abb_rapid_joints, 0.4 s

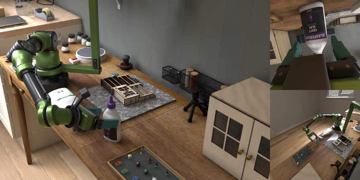R joints -4 75 49 51 -20 108 34, 383 358 102, -70 58 -41, -64 -77 -1, 84. Camera 1289 593 712, -87 -13 -48, -15 99 1
MoveAbsJ [-4.3,75.2,49.0,51.0,-20.3,107.6,34.4], vmax, fine, tool0;
g_MoveTo 84.1;

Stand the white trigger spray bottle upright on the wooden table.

MoveAbsJ [-0.6,70.0,48.5,55.7,-24.9,108.2,27.3], vmax, fine, tool0;
